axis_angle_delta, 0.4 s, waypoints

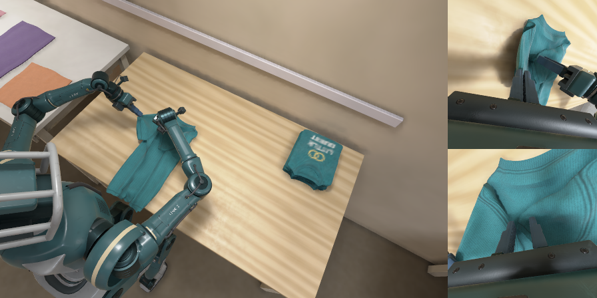R 552 31 839, 16 33 -93, -4 -94 -34, 26. L 531 146 911, 16 -47 -87, -1 -88 47, 2. Base. Camera 124 -480 1844, 42 20 -89, 49 -87 3

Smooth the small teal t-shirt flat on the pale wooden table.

right position: -0.3 -4.6 3.8; rotation: 0.16 0.41 -0.90 2.6; gripper: 3.0
left position: 0.4 -2.1 0.6; rotation: 0.81 0.02 0.59 5.5; gripper: 0.0
base: 0.0 0.0 0.0
